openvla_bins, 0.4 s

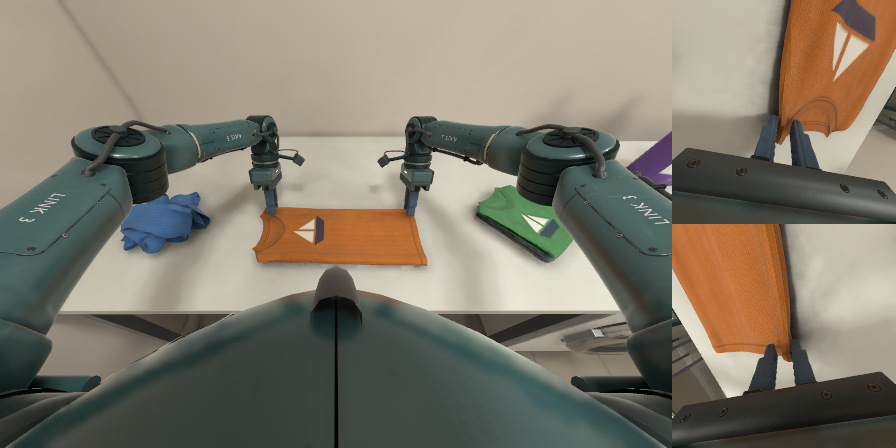R 208 -41 636, 0 89 45, 1 -45 89, 19. L -179 -44 638, 1 89 46, 0 46 -89, 18. Base. Head 0 52. Camera 1305, 0 -62 -79

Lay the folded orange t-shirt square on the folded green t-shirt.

128 123 126 129 128 128 90 128 124 126 129 128 128 91 128 128 128 128 128
